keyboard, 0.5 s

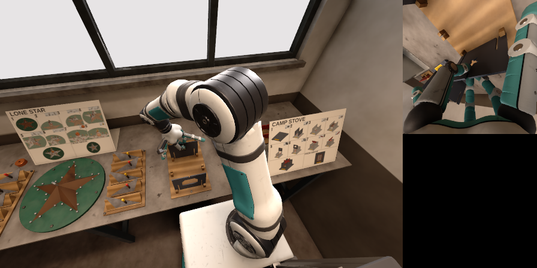R -94 621 457, 38 92 9, -22 0 97, 11, tips 0 -12 147, 111 -36 131, 7 10 147, -9 13 147, -113 -37 129. Base. Camera 750, 0 76 65, 100 0 0

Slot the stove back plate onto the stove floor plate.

> x11 thumb 0 15 -10 index -3 1 3 middle -8 -12 -9 ring 7 -11 -7 little 4 1 3
